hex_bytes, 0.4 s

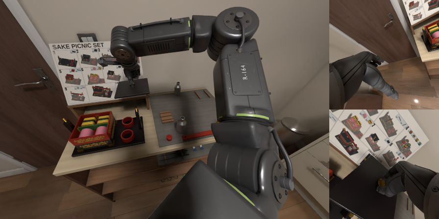R -150 258 459, 3 100 -2, -21 3 98, 8, tips 13 25 104, 13 54 106, 5 37 53, -9 36 47, -18 35 43. L -505 167 -36, 0 100 0, 67 0 -74, 81, tips 13 10 103, 18 -89 104, 3 -90 105, -11 -90 102, -24 -88 86. Base. Head -42 43. Camera 1330, 0 68 74, 100 0 0

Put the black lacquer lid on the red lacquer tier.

C6665F92781A7ED809FFF8008008008008008008008008008008008008008008007FB800801800800800000800800800800800800800800800800800800800800800800800800800800
